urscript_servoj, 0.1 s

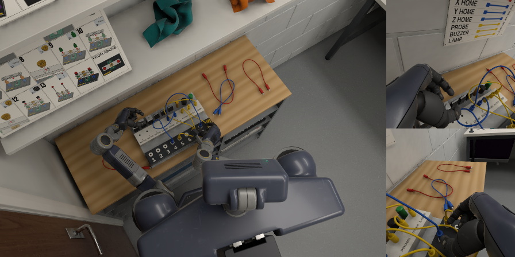R joints 31 5 -89 99 -49 -96 140, 420 -59 101, 64 18 -74, 26 -96 0, 12, tips 15 28 124, 15 66 125, 6 44 73, -10 40 66, -21 39 59. L joints 5 21 25 96 45 -94 -3, 502 193 200, -2 -72 -69, -100 2 0, 12, tips 15 -28 124, 15 -66 125, 6 -43 74, -10 -40 66, -21 -39 59. Torso joints 638. Base. Camera -8 133 1444, 31 -10 -95, -30 -96 1
servoj([0.5465, 0.0907, -1.5539, 1.7249, -0.8500, -1.6827, 2.4477]) # right
rq_move(222) # right
set_thumb([0.015, 0.028, 0.124]) # right
set_index([0.015, 0.066, 0.125]) # right
set_middle([0.006, 0.044, 0.073]) # right
set_ring([-0.010, 0.040, 0.066]) # right
set_little([-0.021, 0.039, 0.059]) # right
servoj([0.0829, 0.3611, 0.4406, 1.6765, 0.7852, -1.6402, -0.0527]) # left
rq_move(224) # left
set_thumb([0.015, -0.028, 0.124]) # left
set_index([0.015, -0.066, 0.125]) # left
set_middle([0.006, -0.043, 0.074]) # left
set_ring([-0.010, -0.040, 0.066]) # left
set_little([-0.021, -0.039, 0.059]) # left
set_torso([0.638])
set_base([0.000, 0.000, 0.0000])

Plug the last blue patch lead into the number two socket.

servoj([0.5933, 0.0461, -1.5855, 1.8221, -0.9040, -1.7245, 2.3593]) # right
rq_move(223) # right
set_thumb([0.015, 0.027, 0.124]) # right
set_index([0.014, 0.066, 0.125]) # right
set_middle([0.006, 0.044, 0.074]) # right
set_ring([-0.010, 0.041, 0.066]) # right
set_little([-0.021, 0.040, 0.059]) # right
servoj([0.0829, 0.3610, 0.4405, 1.6746, 0.7849, -1.6386, -0.0541]) # left
rq_move(223) # left
set_index([0.015, -0.065, 0.125]) # left
set_middle([0.006, -0.043, 0.073]) # left
